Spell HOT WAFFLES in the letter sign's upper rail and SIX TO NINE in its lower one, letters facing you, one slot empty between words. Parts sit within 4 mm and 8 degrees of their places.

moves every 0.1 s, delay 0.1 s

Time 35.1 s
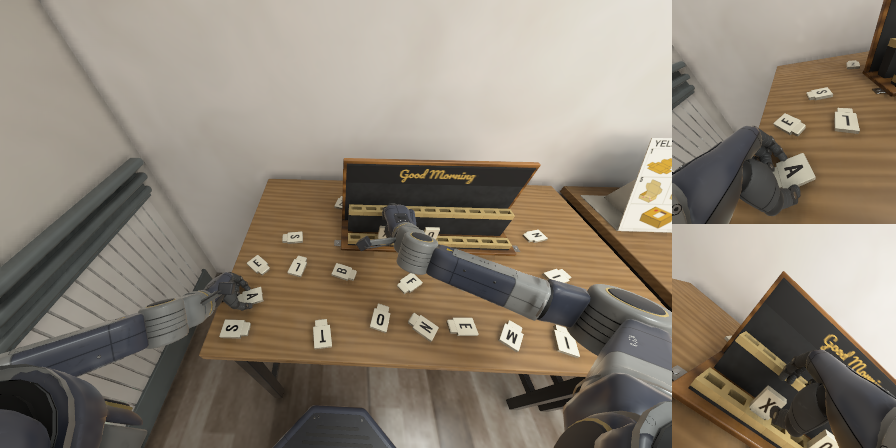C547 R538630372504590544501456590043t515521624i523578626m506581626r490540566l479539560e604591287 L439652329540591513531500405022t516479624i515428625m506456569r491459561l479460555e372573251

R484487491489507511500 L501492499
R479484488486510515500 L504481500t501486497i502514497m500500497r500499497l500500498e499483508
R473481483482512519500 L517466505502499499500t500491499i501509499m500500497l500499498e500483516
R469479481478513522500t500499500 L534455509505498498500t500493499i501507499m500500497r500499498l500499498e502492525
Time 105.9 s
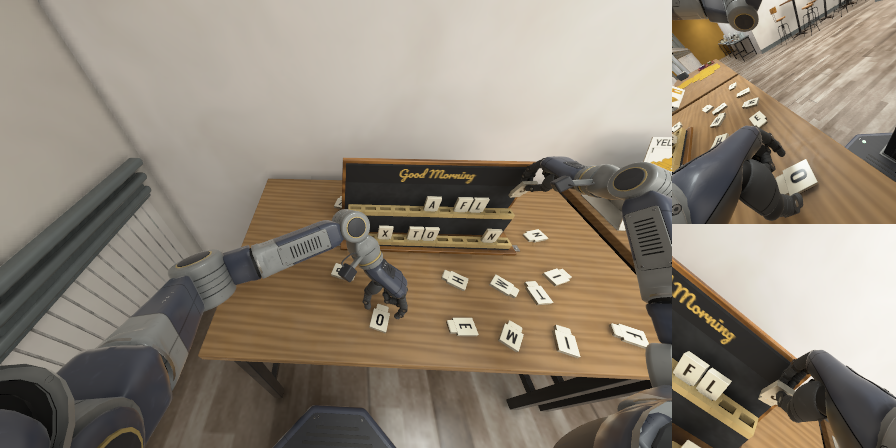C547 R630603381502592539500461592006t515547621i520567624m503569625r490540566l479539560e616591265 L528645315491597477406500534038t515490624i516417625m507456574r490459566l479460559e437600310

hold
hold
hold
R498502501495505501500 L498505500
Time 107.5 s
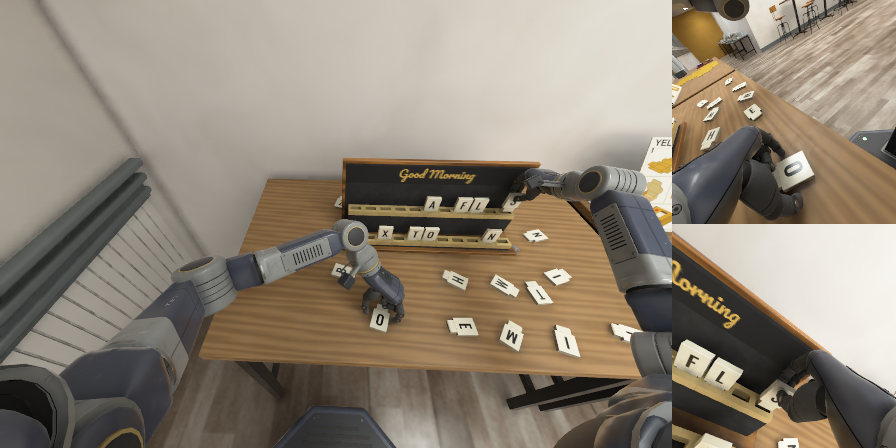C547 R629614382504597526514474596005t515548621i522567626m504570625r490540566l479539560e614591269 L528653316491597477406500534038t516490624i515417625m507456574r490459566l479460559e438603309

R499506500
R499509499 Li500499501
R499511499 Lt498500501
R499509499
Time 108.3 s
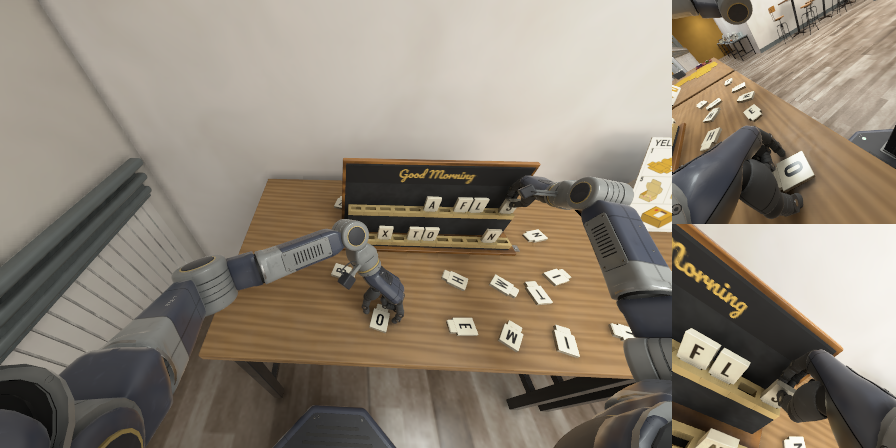C547 R629620383504596526514473595006t515548621i521568626m504570626r490540566l479539560e614593269 L528653316491597477406499534034t516487624i516421625m507456573r490459565l479460559e438603309

Rt501507497i499501499 Lt499498500i499502500m500500501r500500501l500501501
R499499499t500502499i500498500m500498499 Lt499502500i499499501
R499498499t500497501i501497501m499499499 L499501498t499497500i500505500m500500501r500500501l500500501
R499497499t500496501i501499501m499501499 Lt500489498i501513498m500500497r500500497l500499498
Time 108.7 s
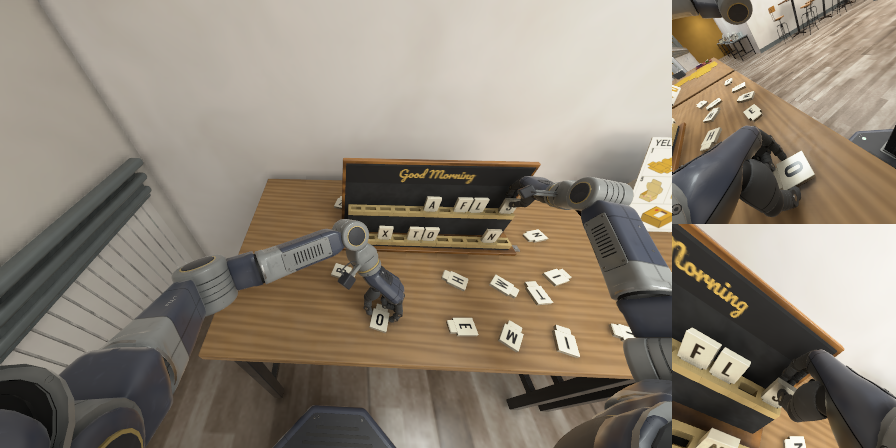C547 R629620382503596526514474595007t515548621i521570626m504571626r490540566l479539560e614593268 L528653316491597477406500534026t516482624i515426625m507456574r490460566l479461560e438603309

R499495499t500496501i500502500m499503500 Lt501482497i502518496l501500497
R499490499t500495500i500504500m500504500 Lt501482496m500500497r500500497l501500497
R500485499t500478502i501509499m501511500 Lt501481496i502516496m500500497r500500497
R499482499t500477503i502505500m502507500 Lm500500497r500500497l500500498
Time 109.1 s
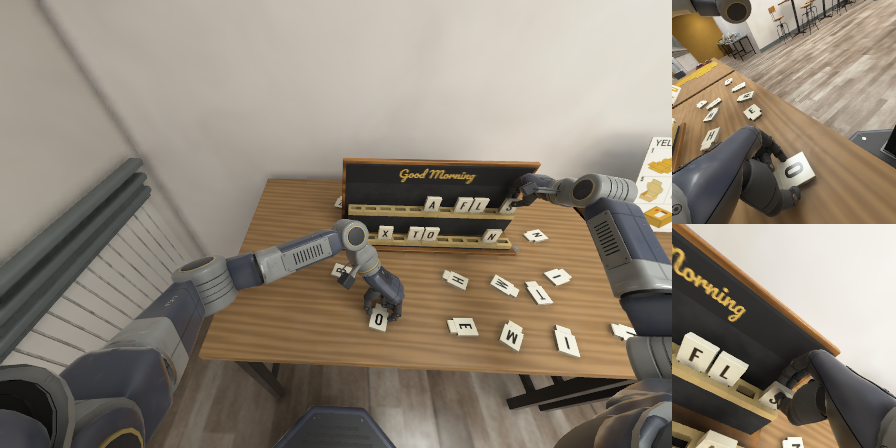C547 R629616382504596526514474595022t515539622i522574626m504577626r490540566l479539560e614592269 L528653316491597477406500534023t516481624i515429625m507456570r490460562l479461556e438603309

R497483499t500481502i502501499m502502499 Lm500500497r500500497l500500498
R491488497500501500500m502498500 Lm500500497r500500497l500499498
R484495494499501501500t500496500e502499497 L499499499
R475500491498502502500t500498500m501498500e502501494 L499492499m500500497r500499498l500499498
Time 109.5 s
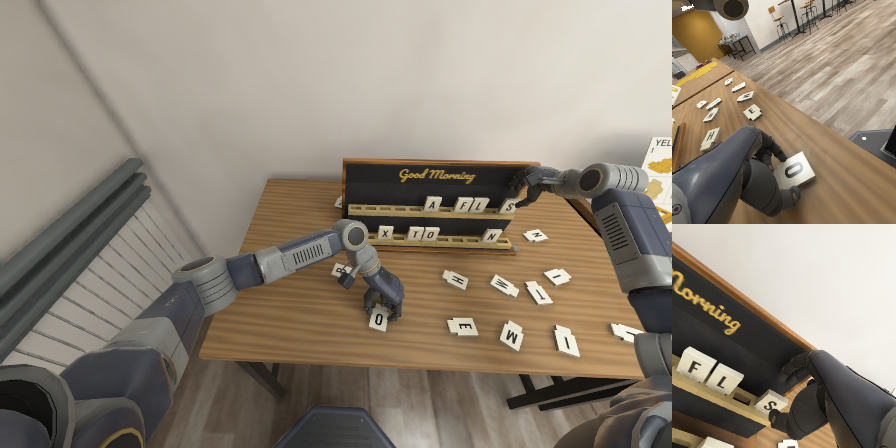C547 R626611381503597526515474595042t515520624i523575625m506578625r490540566l479539560e615590268 L528652316491597477406500535023t516481624i515429625m507456566r490460559l479460553e438603309

R466500488498503503500m500497500 L499484499500499499500
R456502483497504505500 L498478501500496499500t500487498i501511498m500499498r500499498l500499498
R448502480496505506500t500499500 L496477503500492498500t500492499i501506499r499499499
R440503479495506508500e495509502 L494481506500487497500
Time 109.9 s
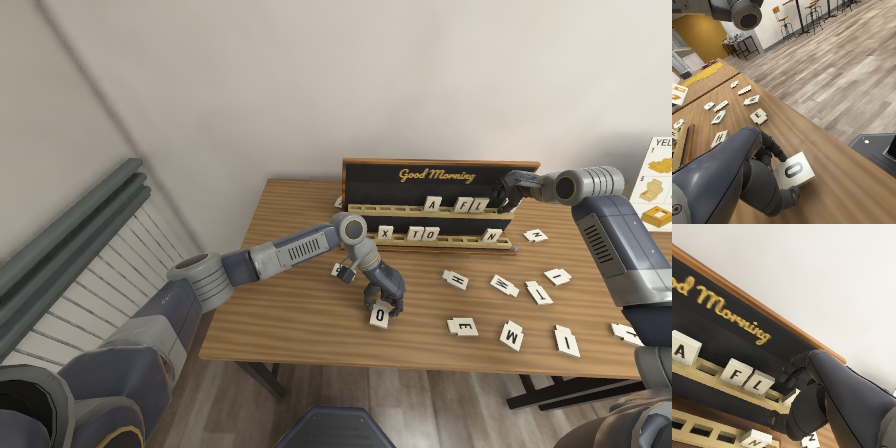C547 R607612375498598522523479595041t515519624i524575625m506576625r490540566l479539560e614594265 L527644316494597477404501528024t515481624i515428625m507455563r490459556l478459551e435601309

R435503477493508510500e493508507 L492486509500483496500i501507499r499498500
R433504476492509512500e490507514 L491486512500477495500r500499500e473505489
R434504477491511514500e487507518 L489485515500472494500e470507484
R437504478490512515500e485506522 L487484516500468493500t501491499i501509498e469511479
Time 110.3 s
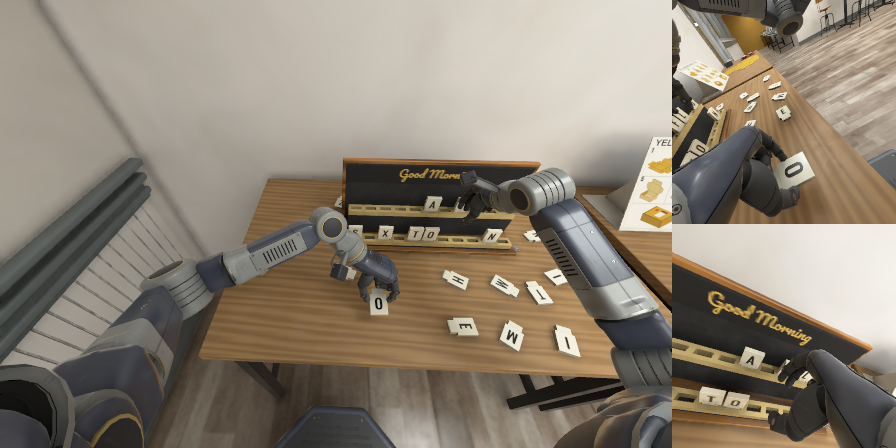C547 R578614365483598513539495592042t515519624i524575625m506575625r490540566l479539560e611598270 L524638322510597478401509494024t515480624i515428625m507455563r490457557l478459551e423604304

R441503479489513516500e483506524 L487483517500465492500t501490499i501511498
R445504480488514518500e481507523 L487484518500464492500t501488498i501512497
R449504481487515519500e479509520 L487485517500464492500t501486497i501514497r500499499
R455504482487516521500e478511517 L488485517500464492500t501484497i502515497
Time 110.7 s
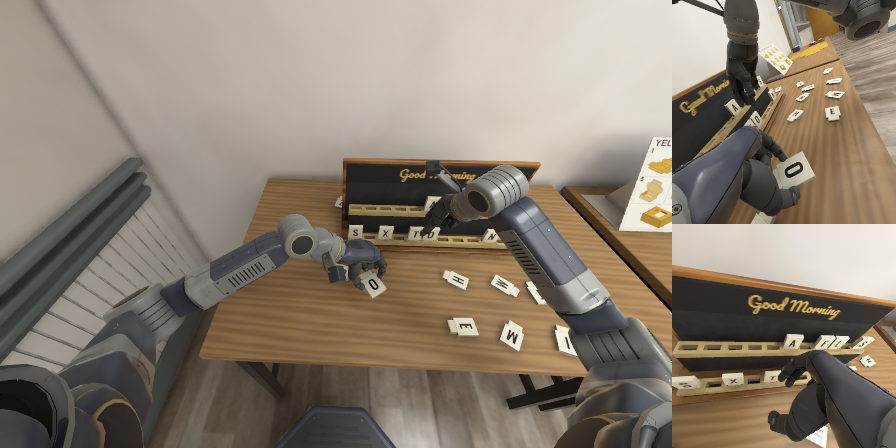C547 R553616356459591503556523580042t515519624i524575625m506575625r490540566l479539560e603602279 L519631331531594489420520443023t515480624i515429625m507455563r490457556l478459551e413610293

R459504484486517522500e479513512 L488486517501464492500t501482496i502517496e508530471
R464504486486518522500e480514508 L488488517501463492500e519533471
R469504487486518521500 L489489516500464492500e524527477
R476504489487516520500 L491491514500468493500
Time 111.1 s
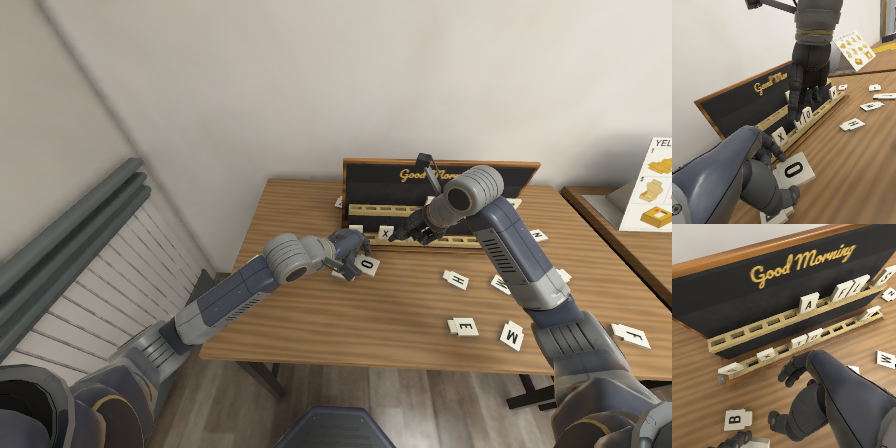C547 R535617350431573501561557555042t515519624i524575625m506575625r490540566l479539560e594608282 L515624340544589511465528411023t515480624i514429625m507455563r490457556l478459551e419623281

R481503491489514518500 L492494513500472495500
R485502493491512515500 L493496510500477496500
R487502495493510512500 L495498507500482497500
R486503496494507509500 L497499504500488498500t501485497i503514497
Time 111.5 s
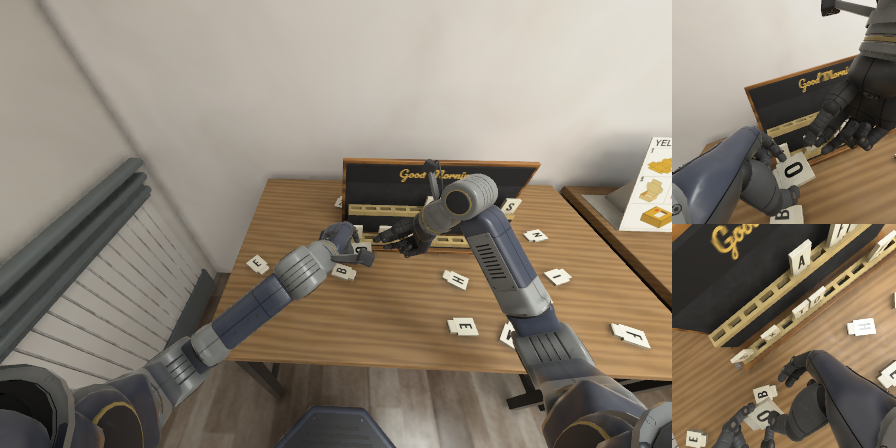C547 R527618347417555507554577534042t515519624i524575625m506575625r490540566l479539560e588615280 L512622346544586527501529404023t515480624i514429625m507455563r490457556l478459551e428628278

R484503496496504506500 L498499502500493499500t501487498i502513498
R483503498499502503500 L498499501t500493499i501507499m500500499
R483503498500501501500 L499500500500499500500
R487503498 Lm500500501
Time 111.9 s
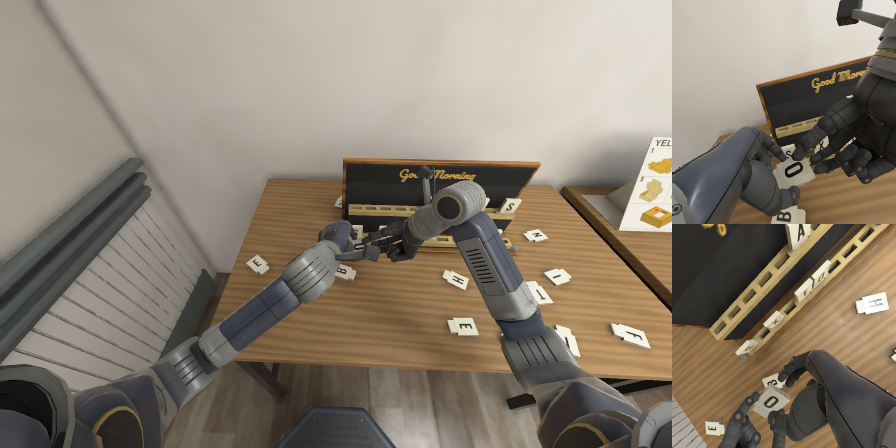C547 R520619346414550509550582529042t515519624i524575625m506575625r490540566l479539560e585617280 L511622347543585530508529405024t515481624i515428626m507455562r490457556l478459551e430628279

R491501499 Lm500500501
R496500499
hold
hold
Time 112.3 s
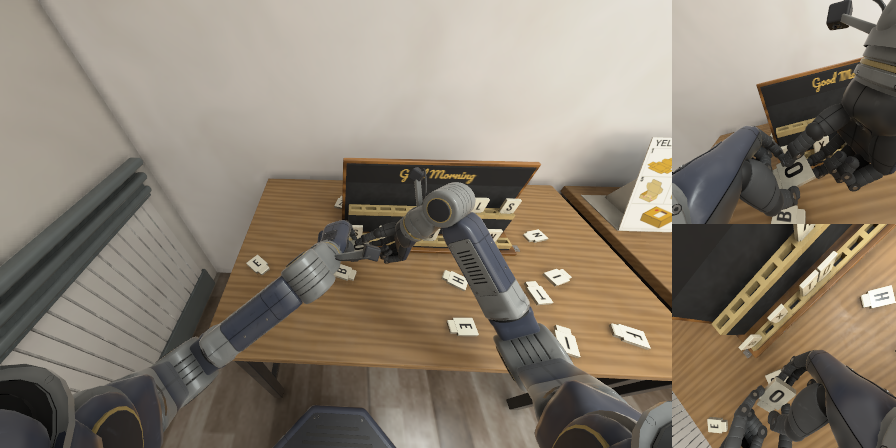C547 R518620346414550509550582529042t515519624i524575625m506575625r490540566l479539560e584617281 L511622347543585530508529405024t515481624i515428626m507455563r490457556l478459551e430628279

hold
Rt501506501i497493501m498493500 L500499499
Rt502517501i497492501
Rt503523498
Rt503525495
hold
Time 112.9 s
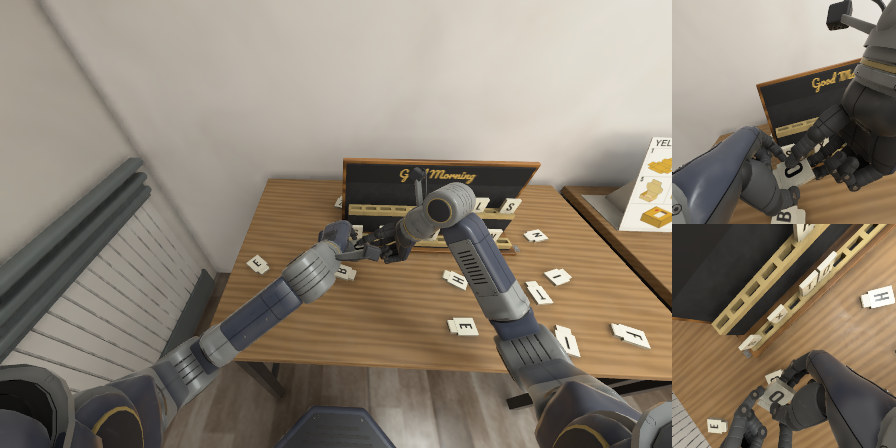C547 R518620346414550509550582529016t517538624i521568626m504569625r490540566l479539560e584617281 L511622347543585530508529405024t515481624i515428626m507455563r490457556l478459551e430628279

Ri501498499
Rt501508497i501497498
Rt501511496m500499499
Rt500513494i500496498
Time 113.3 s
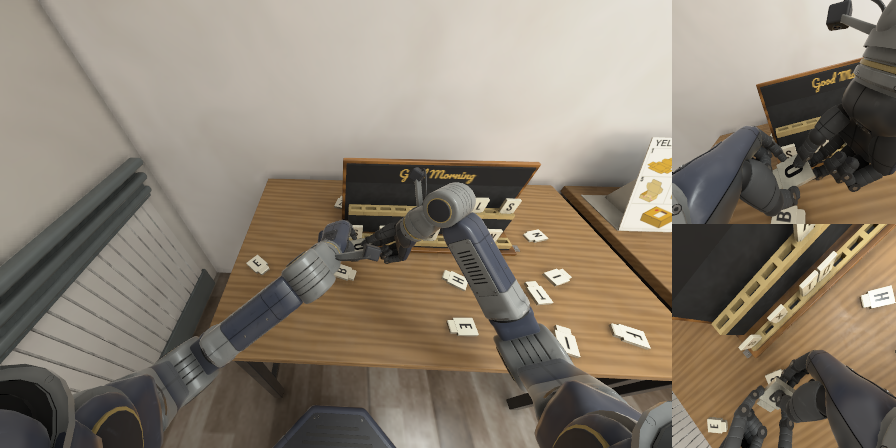C547 R518620346414550509550582529006t519548621i522569625m504569626r490540566l479539560e584617281 L511622347543585530508529405024t515480624i515428626m507455563r490457556l478459551e430628279

Rt500515493i500494498m499498498
Rt500515493i499491499m499496499 Lt501491499i501509498r500500501
Rt499515492i499490499m500494499 Lt501489498i501511497
Lt500491498i501509498r499500500
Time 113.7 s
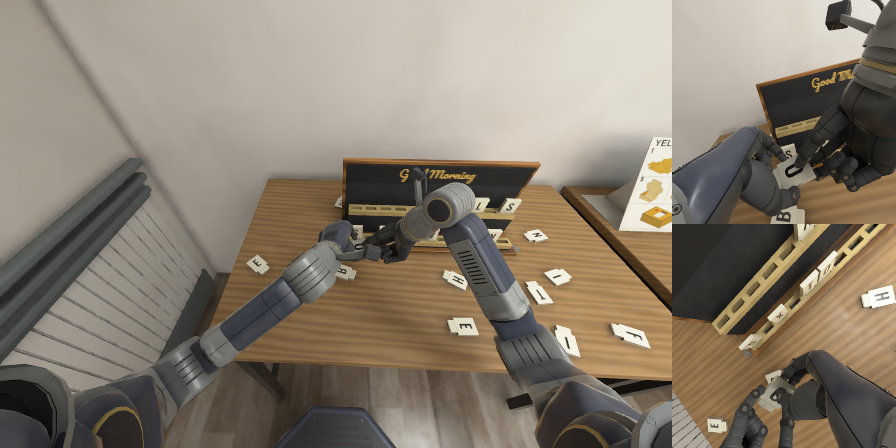C547 R518620346414550509550582529005t518551620i521571626m503571625r490540566l479539560e584617281 L511622347543585530508529405024t516481624i515428625m507455563r490457556l478459551e430628279

Lt500497500i501502500r500500499
R500498499 L499498499t500501500i500499500
Lt500502500i500497500
R500498499 L499497499t500503500i500496500
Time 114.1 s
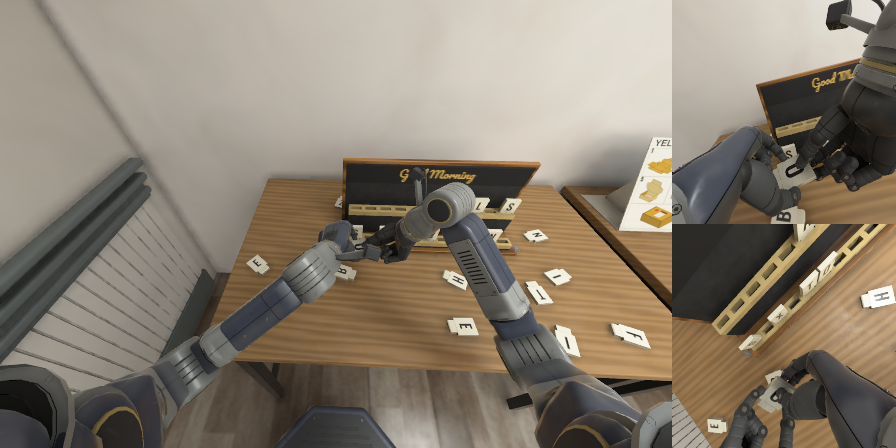C547 R518620346414550509550582529004t517551620i521570626m503571626r490540566l479539560e584617281 L511622347543585530508529405026t516482625i515427625m507455563r490457556l478459551e430628279

R503497499 L499494498t500504500i500496500
R507496499 L499491496t499508500i500491500m500501505r500501502l500500503e498495508
R511496499 L498488495t499505500m500502507r500502506l500501503
R512496500500499499500e508496499 L496486495500501501500m500501507r500501504l501502506
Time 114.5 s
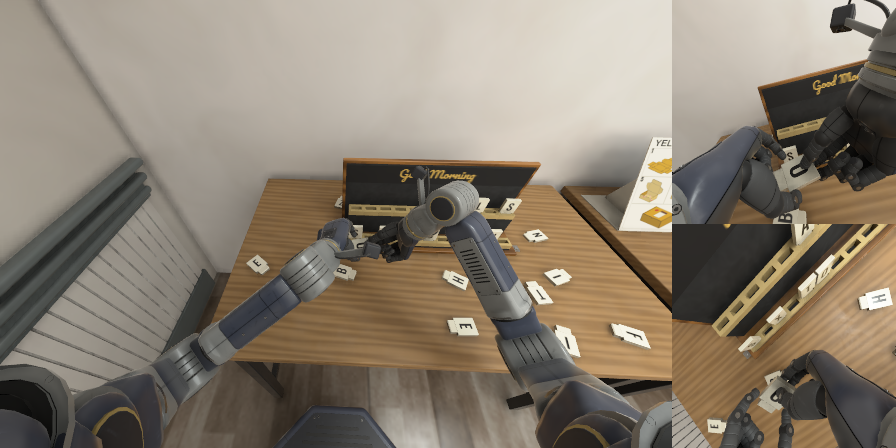C547 R520619346414550509550581529004t517551620i521571626m503571626r490540566l479539560e585616280 L511619346543585530508529405036t515488625i515419625m507456566r490458557l478459552e429626281

R509496502502498497500e508492503 L496488495500502504500i500499500m500500505l500501503
R506495505505495494500 L495491497500504508500m500500504r500502504l500500503
R502493509508492490500 L492495499501507512500l500500502
R500491513510489487500 L488499501501509516500
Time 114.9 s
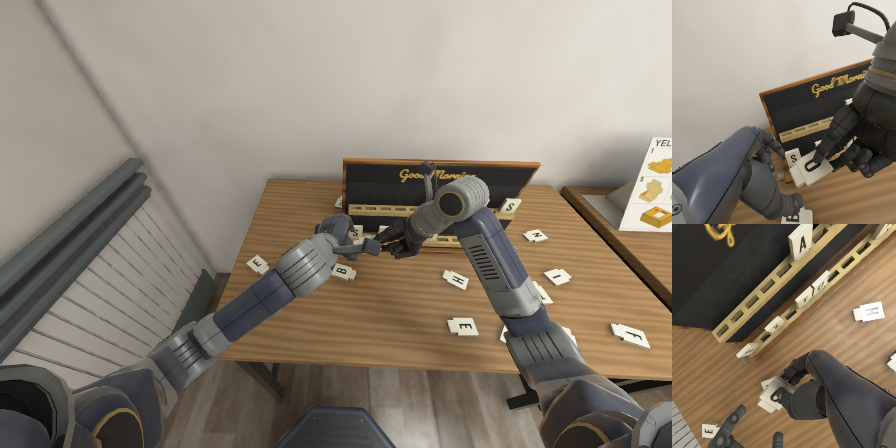C547 R524617348417555507554576536004t517551620i521571626m503571626r490540566l479539560e588612283 L508614345536589528501530405038t515490624i515417625m507457573r490460563l478460557e427622287

R499488516513485482500 L482503502501511521500r500500502l500500501
R498486519516482479500 L477505503501513525500l501500501e482480516
R498484522518481477500 L471508503501514526500r500499501e477480511
R498484522519480475500 L466511504501514525500e474484503
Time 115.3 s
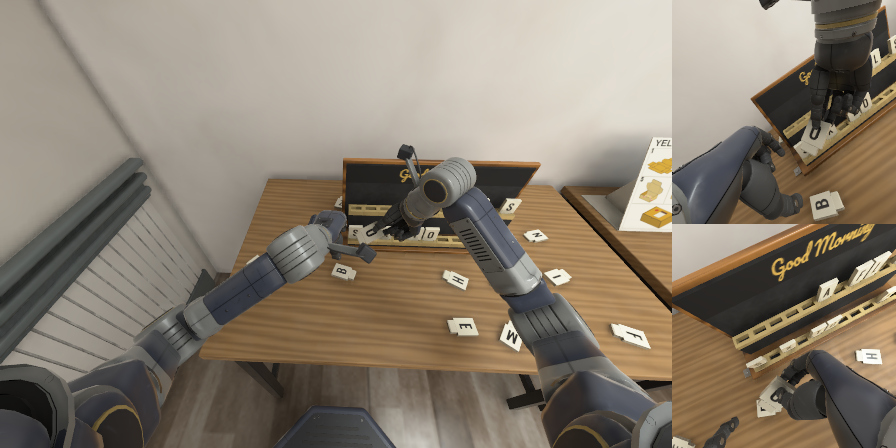C547 R525613356435576502560549564004t517551620i521571626m503571626r490540566l479539560e590601293 L499616346510596526473528408038t515490624i515417625m507457574r490460566l479460559e420615293

R498483522520479475500 L460514504501513523500l500501501e471488494
R498484522520479475500 L455517505502512522500e468491486
R499485521519479475500 L451520505502511520500e466493477
R499486520519479476500 L447522506501509518500e465493471
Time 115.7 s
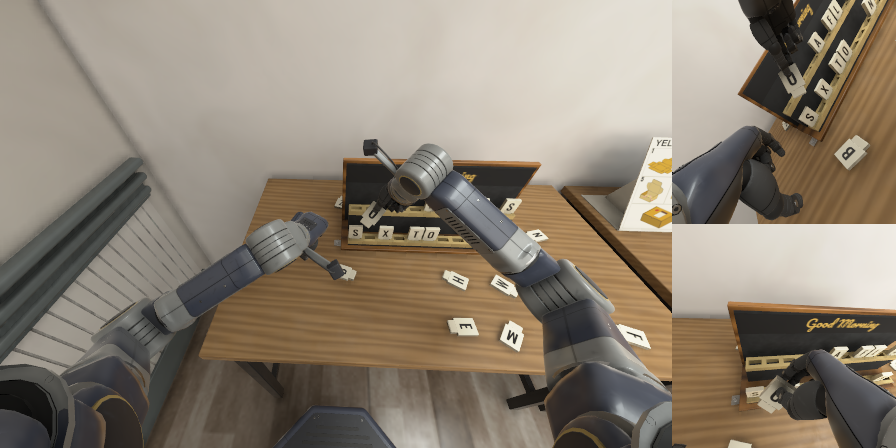C547 R526606367468594512545504589004t517551620i521571626m503571626r490540566l479539560e591589299 L479623349481594529448516416038t515490624i515417625m507457574r490460566l479461560e406610286

R498487518518481478500 L445524506501508515500e467493466
R499489517516483480500 L446525506500507512500e470494464
R500492516514486483500 L452524506500505509500e477494467
R501496516511489487500 L459523505500503507500e483495472
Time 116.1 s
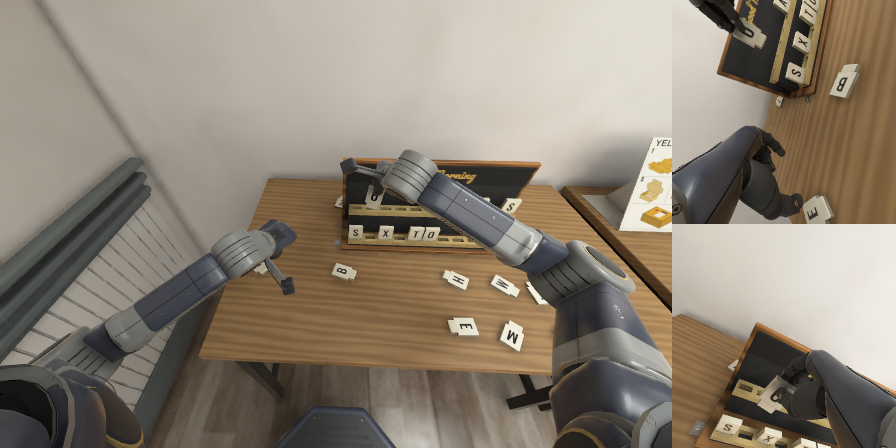C547 R526601377494595531513470595004t517551620i521571626m503571626r490540566l479539560e593582300 L455634352465587533437504423038t515490624i515417625m507457574r490460566l479461560e392608271

R501501516507493492500 L470522503500502505500e489497479
R501504516504496496500 L481519501500501503500
R501504512502498498500 L490513500
R501503507 L497507500
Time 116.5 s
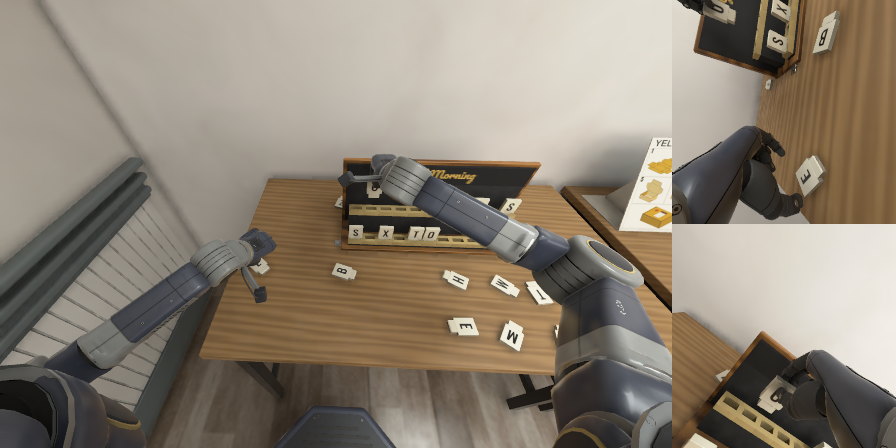C547 R527602384502592539500461592004t517551620i521571626m503571626r490540566l479539560e593582300 L443644354460585534434499425038t515490624i515417625m507457574r490460566l479461560e389607264

L500503499
hold
hold
R501499499
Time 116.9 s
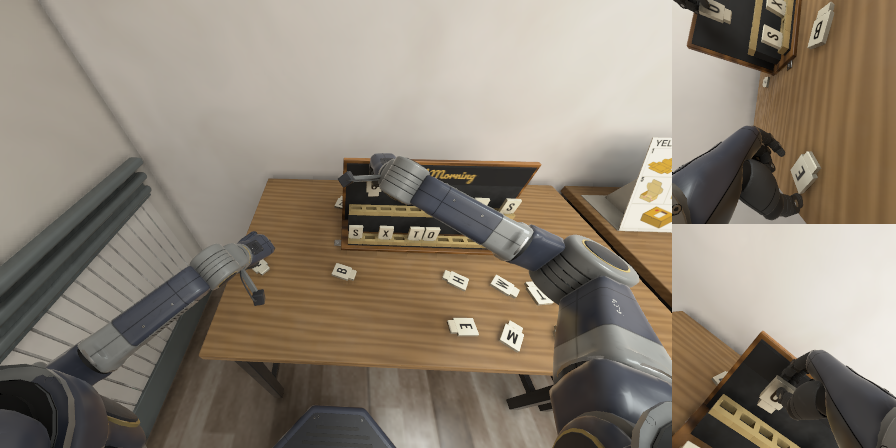C547 R527602386502592539500461592004t517551620i521571626m503571626r490540566l479539560e592582301 L442645354460585534434500425038t515490624i515417625m507457574r490460566l479461560e390608263

hold
hold
L501499499
R501499499 L502499499
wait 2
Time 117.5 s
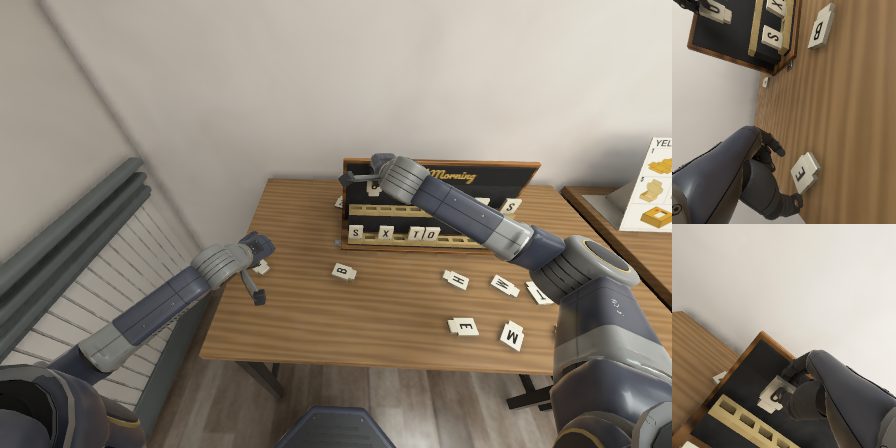C547 R527602386502592539500461592004t517551620i521571626m503571626r490540566l479539560e593582300 L443645354460585534434500425038t515490624i515417625m507457574r490460566l479461560e390608263

hold
R501504500500500502500 L500502499
R501509501501501503500 L499504499
R501516501501502502500e500508497 L499507499
R501521500500502502500 L500510499
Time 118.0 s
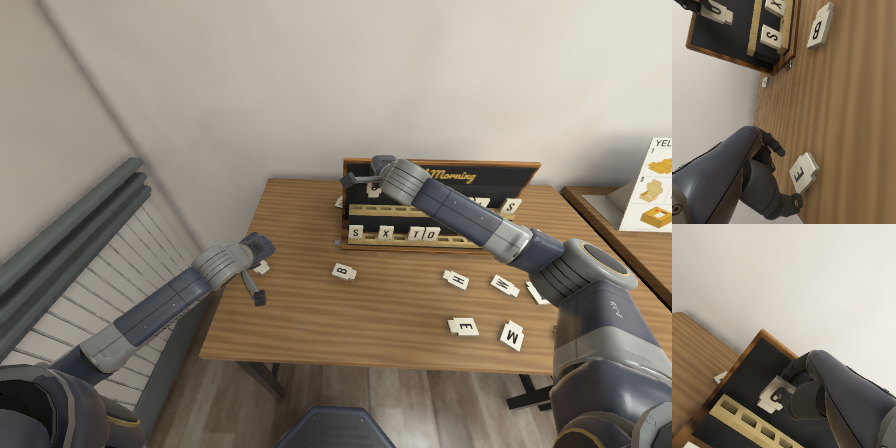C547 R527605387500592540502460592004t517551620i521571626m503571626r490540566l479539560e593585299 L442646354460585534434500425038t515490624i515417625m507457574r490460566l479461560e390609263

R501522500 L500510499
R501521499 L500509499
R500517499 L500508499
R500515499 L500506499501500500500
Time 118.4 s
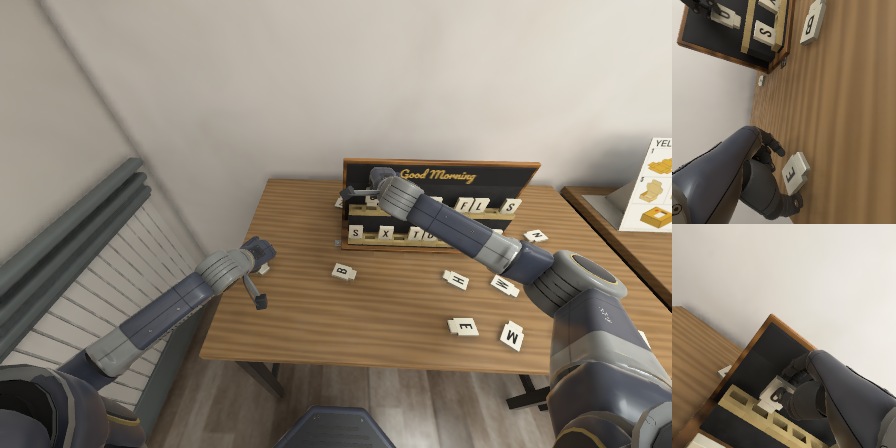C547 R527616387499592540503461592004t517551620i521571626m503571626r490540566l479539560e592590297 L442651354460585534434499425038t515490624i515417625m507457574r490460566l479461560e391610261

R500512499 L500504499
R501510499e500503499 L500503499
R501505499
hold
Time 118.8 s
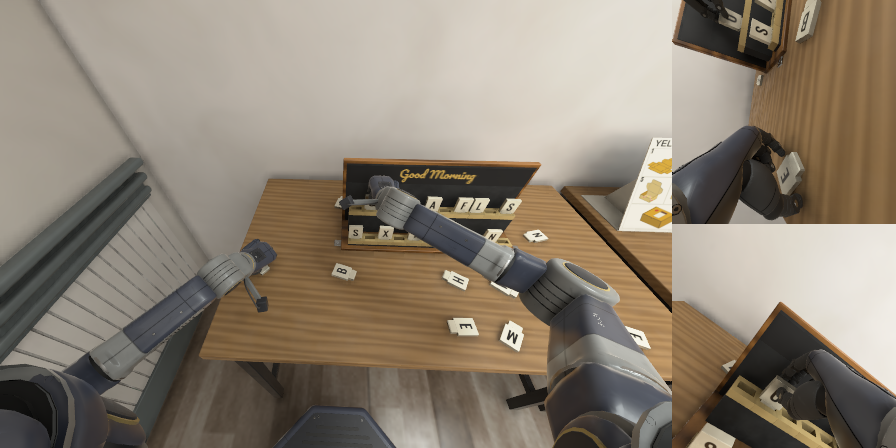C547 R527620387499592540503460592004t517552620i521571626m503571626r490540566l479539560e592592297 L442653354460585535434500424038t514490624i515417625m507457574r490460566l479461560e392611261

hold
R500500499 Lt501500500
hold
Rt499500500i500498500m500499500 Lt501492500i500508500
Rt500499500i500499500m500499500 Lt501489500i500512500
R500499499t500499500i500501500m500501500 Lt501489500i500511500
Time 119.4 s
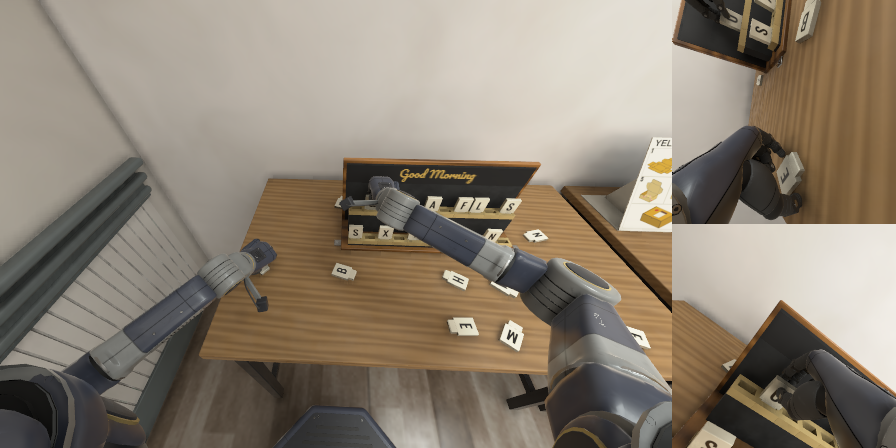C547 R527620387499592540503460592006t517550621i521571626m503571626r490540566l479539560e592592297 L442653354460585535434500425030t514485625i515423625m507457574r490460566l479461560e392611261

R500498499t500498500i500503500m500503500 Lt501497500i501504500
R500494500t500497500i500504500m500504500 Lt502490498i502510498m500500498r500500498l500499498
R500488500t499485502i500507500m500507500 Lt502484497i502516497m500500497r500500497l501500497
R500483499t498475503i501507499m501508499 Lt502484497i502516496m500500497r500500497l501500497
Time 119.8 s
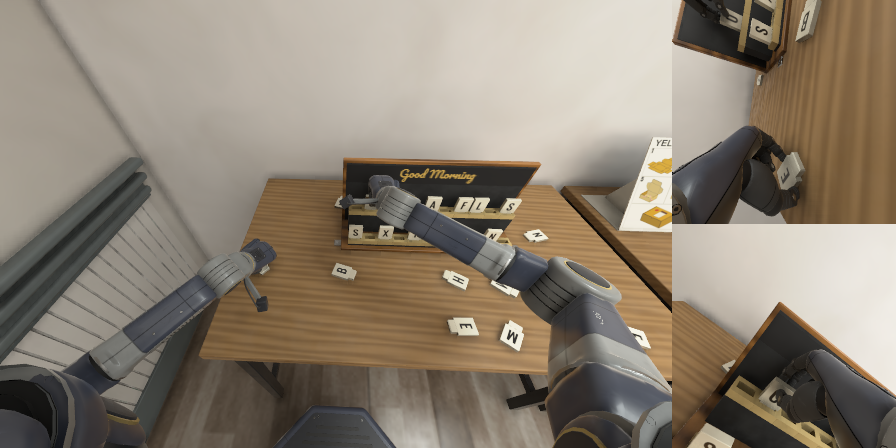C547 R527618387499592540503460592017t517544621i521576626m503576626r490540566l479539560e592591297 L442653354460585535434500425022t514480624i515427625m507457572r490460564l479461558e391611261

R500482498t498477503i502502499m502504499 Lt502484497i502518496m500500497r500500497l501499497
R498486496t499485501i502497499m502499499 Lt502483497m500500497r500500497l501500497
R495492493499500501500t500492501i501496500m502495500e499494503 L500500498m500500497r500500497l500500498
R491498489496499502500i501497500 L500495498m500500497r500500497l500500498
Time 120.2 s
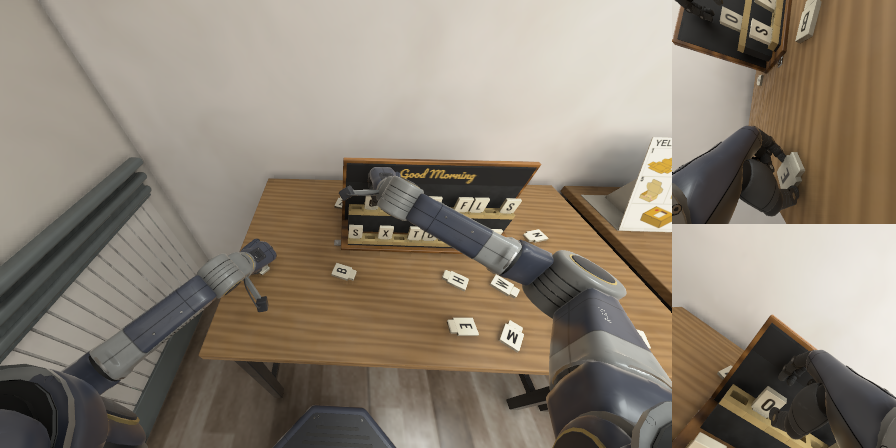C547 R526612386499592539504461592042t515521624i523577625m506578625r490540566l479539560e592588299 L442653354460585535434500425022t514479624i515428625m507457568r491460560l479461554e391611260

R486501484494498502500 L501487499t502486497i502515497m500500497l500500498
R482502480491498503500t500499500m500499500 L506479499501503502500t501491498i501510498m500500497r499499498l500499498
R479503476487497505500 L515473497503507505500t500493499i501508499
R479504476484496506500e492495507 L528473494505513509500m500499498l500499499
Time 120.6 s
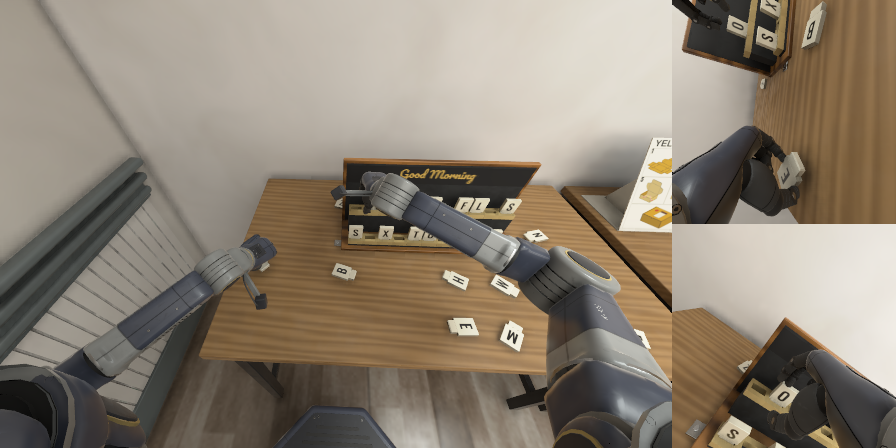C547 R518614377492596525502475597042t515519624i524575625m506576625r490540566l479539560e590588300 L445645354459583539431499428023t515480624i515428625m507457565r490459558l479460552e390608264

R480504477481496507500 L541475492507520513500r500499499l500499499
R482503480478496508500 L551478491509525516500m500499499e504485536
R483503482475494509500 L557480490511528518500e509482543
R486504485473494510500 L558481490511530519500t501490498i501510498r500499499e514481546
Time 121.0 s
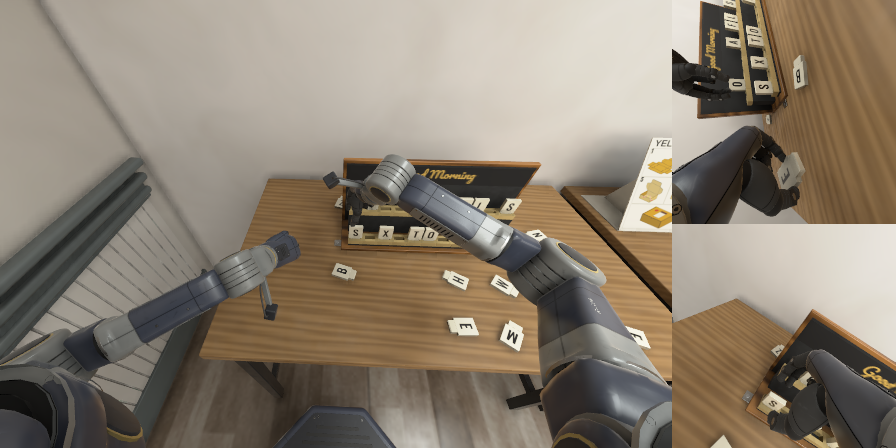C547 R509616367480598492496508600042t515518624i524575625m506576625r490540566l479539560e585586304 L467634351460566564411488457024t514481624i515428625m507456563r490458557l478459551e392602279

R488504488471494510500 L558483490511530520500t501488498i502511498e520480547
R490503490472494510500 L555486490511528518500t501486497i502513497r500499499e523479544
R492503492476494510500 L548490492509525515500t501485497i502515496
R494504491481495508500 L536493494507519512500t501483497i501517496
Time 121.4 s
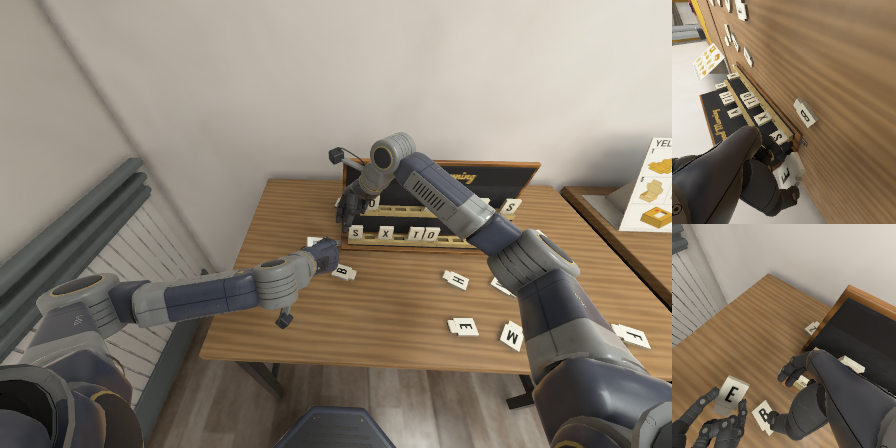C547 R504617361468581451483545587042t515518624i524575625m506576625r490540566l479539560e577585307 L491627348478545587406466493023t515480624i516428625m507455563r490457556l478459551e402593298

R494506489486497505500 L523495496505513508500
R495507486492498503500 L512498497502507504500t501485497i502514497
R496508485497499502500 Lt501491498i502509498m500499499l500499500
R497507487499500500500 Lt500493499i501508499
